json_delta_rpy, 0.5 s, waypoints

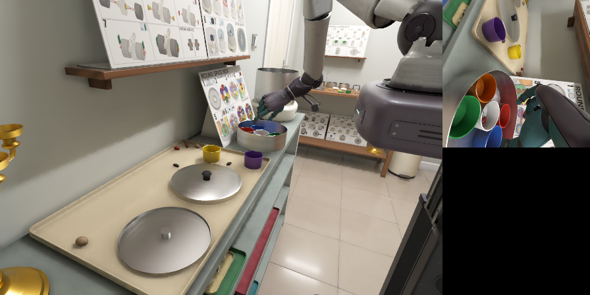R 455 -350 106, 53 -32 -79, 51 86 0, 47, tips 15 4 124, 15 89 125, 6 44 74, -10 40 66, -21 39 59. Base. Camera 199 620 400, 38 -84 -40, -90 -43 4

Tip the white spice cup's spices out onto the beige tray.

{"arm": {"position": {"x": 1.1, "y": 0.8, "z": -63.5}, "rotation": {"roll": 0.0, "pitch": 0.1, "yaw": 0.5}, "grip": 0.52, "thumb": {"thumb_x": 0.0, "thumb_y": -2.0, "thumb_z": 0.0}, "index": {"index_x": 0.0, "index_y": 2.0, "index_z": 0.0}, "middle": {"middle_x": 0.0, "middle_y": 0.0, "middle_z": 0.1}, "ring": {"ring_x": 0.0, "ring_y": 0.1, "ring_z": -0.4}, "little": {"little_x": -0.3, "little_y": 0.2, "little_z": -0.9}}, "base": {"forward": -0.1, "left": -0.1, "turn_left": 0.0}}
